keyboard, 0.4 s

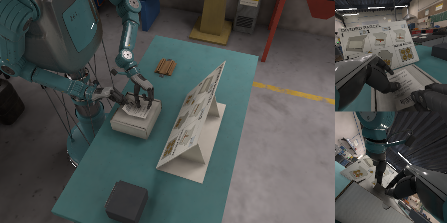R -196 965 813, 79 57 -24, 52 -82 -24, 0, tips 15 41 124, 17 53 125, 6 45 63. L -115 973 806, -4 80 -60, -92 20 33, 17, tips 16 -25 125, 16 -69 126, 6 -43 74. Base. Camera 1057, -1 78 62, 100 1 0

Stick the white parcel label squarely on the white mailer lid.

R> thumb 0 -9 0 index -1 6 0 middle 0 0 2 L> d3 f2 w6 thumb -1 1 0
